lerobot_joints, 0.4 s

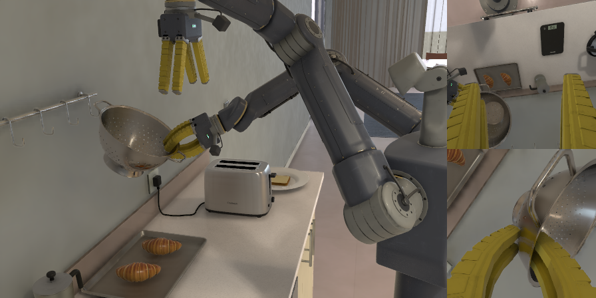R joints 124 -4 -115 86 57 -28 165, 664 298 403, 60 69 -40, -3 52 86, 3. L joints 143 -15 85 80 -80 -148 5, 388 452 631, 0 0 -100, -39 92 0, 110. Camera -306 1067 780, 66 -69 -30, -73 -68 -4
{"right_j1.pos": 124.3, "right_j2.pos": -4.2, "right_j3.pos": -115.3, "right_j4.pos": 86.3, "right_j5.pos": 57.1, "right_j6.pos": -28.4, "right_j7.pos": 165.0, "right_grip.pos": 2, "left_j1.pos": 142.5, "left_j2.pos": -14.9, "left_j3.pos": 85.0, "left_j4.pos": 79.6, "left_j5.pos": -79.8, "left_j6.pos": -148.4, "left_j7.pos": 5.3, "left_grip.pos": 100}

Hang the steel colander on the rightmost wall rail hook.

{"right_j1.pos": 117.6, "right_j2.pos": -3.4, "right_j3.pos": -110.1, "right_j4.pos": 83.7, "right_j5.pos": 56.8, "right_j6.pos": -32.4, "right_j7.pos": 159.2, "right_grip.pos": 0, "left_j1.pos": 142.5, "left_j2.pos": -14.9, "left_j3.pos": 85.1, "left_j4.pos": 79.6, "left_j5.pos": -79.8, "left_j6.pos": -148.5, "left_j7.pos": 5.3, "left_grip.pos": 100}
